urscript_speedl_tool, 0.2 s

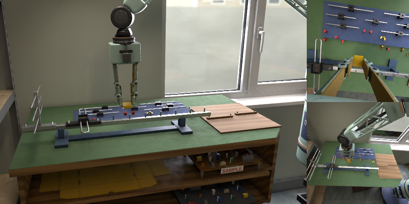R -112 360 1212, 2 100 1, 97 -2 26, 39. Base. Camera 1293, 0 29 96, 100 0 0

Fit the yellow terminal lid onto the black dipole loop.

speedl(in_tool([-0.070, -0.257, -0.029, 0.00, 0.00, 0.00]), a=5)
rq_move(212)
set_base([0.000, 0.000, 0.00])
